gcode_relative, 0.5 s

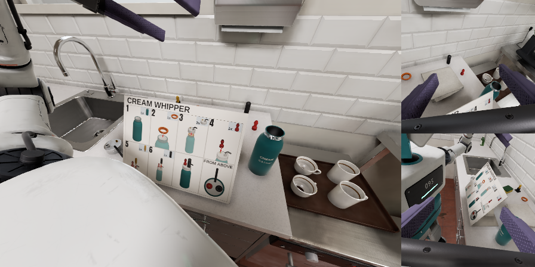R 333 -135 1315, -25 87 -42, 96 28 1, 128. L 360 343 1346, 85 -23 -47, -3 -92 39, 118. Base. Head 43 41. Camera 132 57 1363, 55 51 -66, 68 -73 0

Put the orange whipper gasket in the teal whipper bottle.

T2 G91 G1 X94.3 Y68.7 Z-42.7 A4.7 B1.8 C3.1 S109.9
